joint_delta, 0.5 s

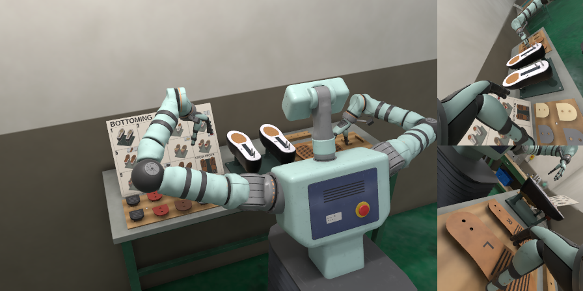R joints 48 88 -25 101 -84 93 84, 481 -332 46, 1 0 -100, 0 100 0, 81, tips 13 -9 104, 17 87 105, 4 84 106. L joints 67 110 -18 114 -74 87 138, 435 285 249, 0 0 -100, -58 82 0, 81, tips 13 10 103, 18 -89 104, 3 -90 105. Torso joints 118. Base. Camera -710 601 913, 82 -27 -51, -33 -94 -4

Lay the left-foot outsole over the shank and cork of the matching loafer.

R484483492497495477502500t499499500i500501500m500505500 Lt500500500i500500500m500500500 B500500500
